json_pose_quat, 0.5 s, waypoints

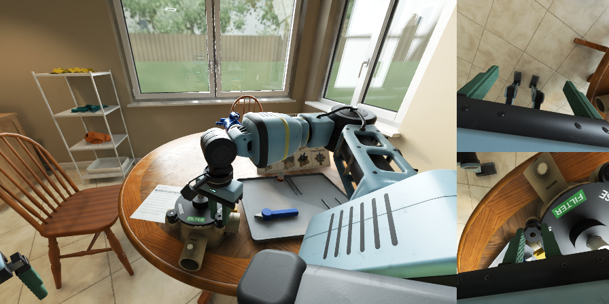R 401 -350 895, 0 0 -100, 100 4 0, 28. L 538 31 927, 0 0 -100, 0 -100 0, 110. Base. Head -56 27. Camera 188 -76 1268, 50 -74 -45, -83 -56 0
{"right": {"position": [0.401, -0.350, 0.895], "rotation": [0.001, 0.693, 0.721, 0.001], "gripper": 0.028}, "left": {"position": [0.538, 0.031, 0.927], "rotation": [0.000, 1.000, 0.000, 0.000], "gripper": 0.110}, "base": [0.000, 0.000, 0.000], "head": [-0.978, 0.471]}

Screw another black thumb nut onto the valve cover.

{"right": {"position": [0.400, -0.350, 0.894], "rotation": [0.002, 0.960, 0.279, 0.000], "gripper": 0.000}, "left": {"position": [0.538, 0.030, 0.928]}, "head": [-0.979, 0.468]}
